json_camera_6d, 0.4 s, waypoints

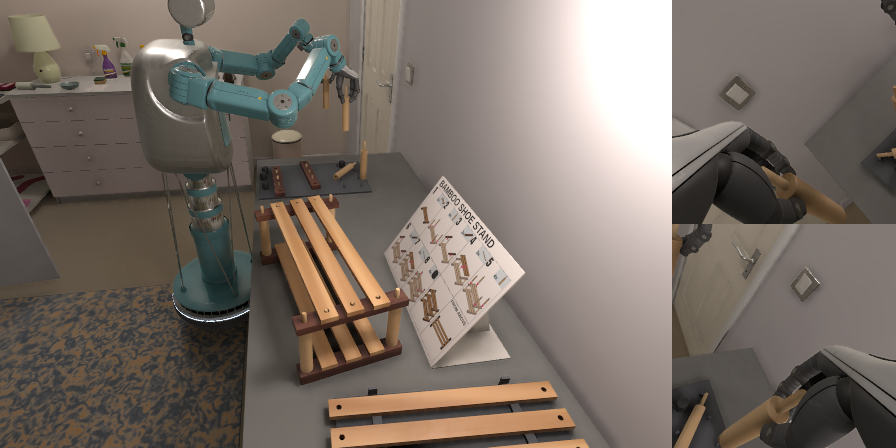R 42 -471 1468, -1 83 56, 80 -33 49, 16, tips 16 28 124, 22 63 126, 4 56 124. L -44 -624 1691, -1 83 56, -100 5 -8, 18, tips 15 -30 124, 22 -65 125, 4 -61 125. Base. Camera 767, 0 -83 -55
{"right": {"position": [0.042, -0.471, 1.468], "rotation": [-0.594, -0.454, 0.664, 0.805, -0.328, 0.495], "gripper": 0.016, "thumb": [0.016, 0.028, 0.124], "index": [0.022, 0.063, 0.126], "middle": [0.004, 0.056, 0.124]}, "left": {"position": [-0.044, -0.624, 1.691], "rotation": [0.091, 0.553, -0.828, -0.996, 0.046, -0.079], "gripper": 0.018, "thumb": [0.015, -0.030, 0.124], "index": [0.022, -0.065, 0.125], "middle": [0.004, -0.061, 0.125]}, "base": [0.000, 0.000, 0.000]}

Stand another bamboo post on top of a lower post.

{"right": {"position": [0.103, -0.416, 1.363], "rotation": [-0.610, -0.443, 0.657, 0.792, -0.332, 0.513], "gripper": 0.002, "thumb": [0.017, 0.044, 0.119], "index": [0.020, 0.050, 0.121], "middle": [0.004, 0.053, 0.123]}, "left": {"position": [-0.070, -0.637, 1.694], "rotation": [0.162, 0.547, -0.821, -0.987, 0.084, -0.139], "gripper": 0.003, "thumb": [0.016, -0.045, 0.120], "index": [0.021, -0.053, 0.121], "middle": [0.004, -0.056, 0.123]}, "base": [0.000, 0.000, 0.000]}
